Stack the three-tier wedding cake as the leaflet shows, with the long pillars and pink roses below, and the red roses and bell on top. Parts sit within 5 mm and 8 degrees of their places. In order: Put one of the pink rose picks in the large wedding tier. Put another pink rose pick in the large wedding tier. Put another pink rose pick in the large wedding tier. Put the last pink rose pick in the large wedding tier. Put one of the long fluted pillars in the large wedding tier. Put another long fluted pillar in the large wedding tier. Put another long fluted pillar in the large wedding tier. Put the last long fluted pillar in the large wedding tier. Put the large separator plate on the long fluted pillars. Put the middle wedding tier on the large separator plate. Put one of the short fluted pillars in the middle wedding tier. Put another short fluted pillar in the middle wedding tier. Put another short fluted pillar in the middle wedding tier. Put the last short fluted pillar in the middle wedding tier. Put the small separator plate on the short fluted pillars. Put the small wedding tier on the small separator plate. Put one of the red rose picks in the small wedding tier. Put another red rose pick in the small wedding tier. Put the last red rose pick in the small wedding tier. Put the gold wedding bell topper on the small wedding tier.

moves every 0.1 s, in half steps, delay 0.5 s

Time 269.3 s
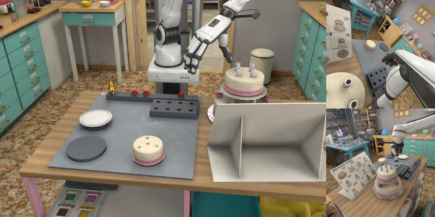C530 R545616534500600500413500450136t521471667i530656673m506656674r483657669l460652642e523540644

R398528490499496501500t500502501
R399530489499496501500t500506502i500499500m500499500
R400530490499496501500t500509503i500497501m500498501
R400530490497494503500t500500501i500501500m500501500
R400528490497494503500t500498500m500501500
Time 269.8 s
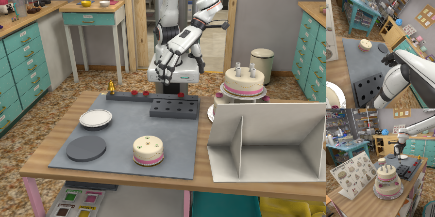C530 R517625531500600500416500445136t521476670i530653674m506654675r483655670l460652642e514537649

R398530490499496501500t500502501i500499500m500499500
R399530489497496500500t500499500i500501500m500501500
R399530489497494503500
R398530490497494503500
R400530490499496501500
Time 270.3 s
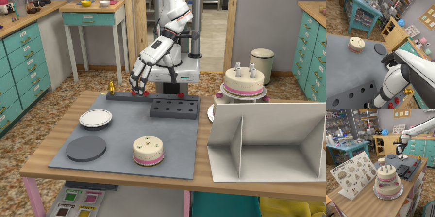C530 R490634527500600500420500441136t521482673i530652674m506653676r483655670l460652642e508537649

R399528489499496501500
R399530489497496503500
R400530488497494503500
R406528490
R413524491499496501500
